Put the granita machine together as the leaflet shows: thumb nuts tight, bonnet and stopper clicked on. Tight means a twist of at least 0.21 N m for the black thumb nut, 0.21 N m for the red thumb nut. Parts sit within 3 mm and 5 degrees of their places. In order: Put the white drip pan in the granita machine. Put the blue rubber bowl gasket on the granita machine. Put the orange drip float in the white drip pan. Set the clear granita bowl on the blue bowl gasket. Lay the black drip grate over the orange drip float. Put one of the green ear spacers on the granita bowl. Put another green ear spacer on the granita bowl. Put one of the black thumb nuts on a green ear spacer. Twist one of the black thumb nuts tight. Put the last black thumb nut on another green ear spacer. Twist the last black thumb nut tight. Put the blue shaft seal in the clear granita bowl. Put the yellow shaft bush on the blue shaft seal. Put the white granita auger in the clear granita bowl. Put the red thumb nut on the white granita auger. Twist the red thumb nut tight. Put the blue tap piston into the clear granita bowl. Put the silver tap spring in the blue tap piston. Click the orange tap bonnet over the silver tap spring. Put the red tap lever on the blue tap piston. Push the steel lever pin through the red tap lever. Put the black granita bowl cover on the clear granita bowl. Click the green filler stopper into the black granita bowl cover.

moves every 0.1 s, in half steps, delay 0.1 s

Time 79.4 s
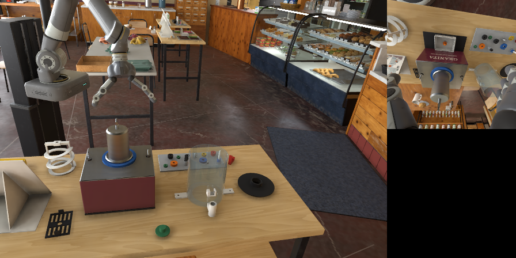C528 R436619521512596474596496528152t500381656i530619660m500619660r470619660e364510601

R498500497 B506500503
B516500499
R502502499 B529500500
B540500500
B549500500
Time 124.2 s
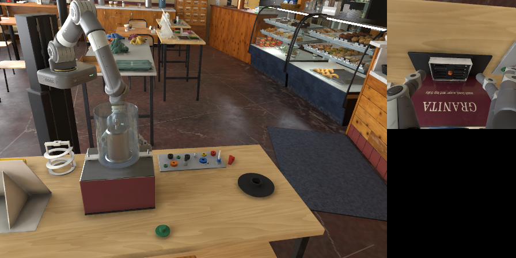C528 R427677521511592463598497521120t500427676i530621660m500570678r470624657e374541595

R477486523i500503497
R464474538
R454466548i500503497
R455466547
R465472540i500503497
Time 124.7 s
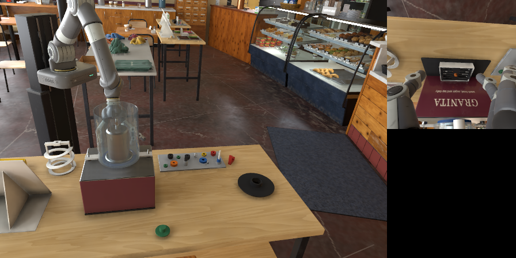C528 R419671530511592463598497521120t500427676i530619662m500570678r470624658e370532602

R475480527i500503497
R486488518i500506495
R493496508i500507494
R498500501i500505496
R500500500i500503497
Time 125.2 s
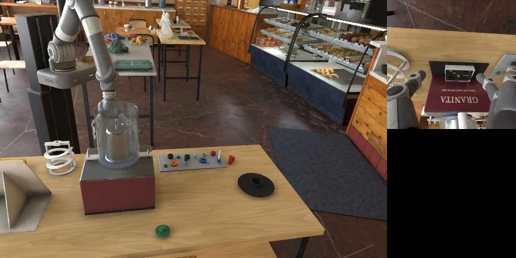C528 R414667536511592463598497521120t500427676i530623659m500570678r470624658e366526608

hold
hold
B506500502
B516500507
B528500512
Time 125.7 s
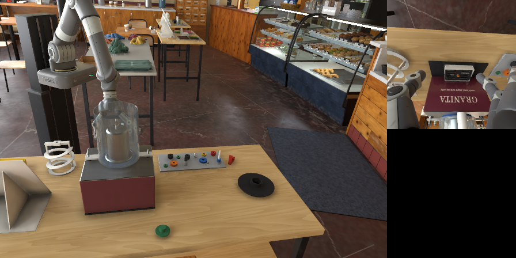C528 R415667536511592463598497521120t500427676i530625657m500570678r470624658e367526608

B538501516
B547501519
B554501521
B559501524
B563502526
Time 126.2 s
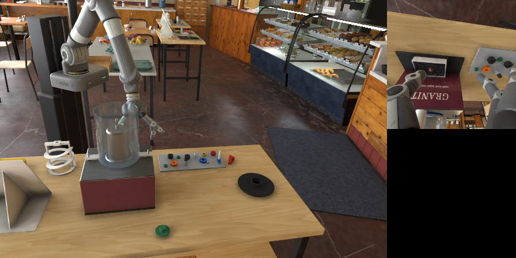C528 R447667534514592464596497528120t500427676i530625657m500570678r470624658e391526603

R501500502 B564502527
B563501525
B560501523
B555501523
B548501520
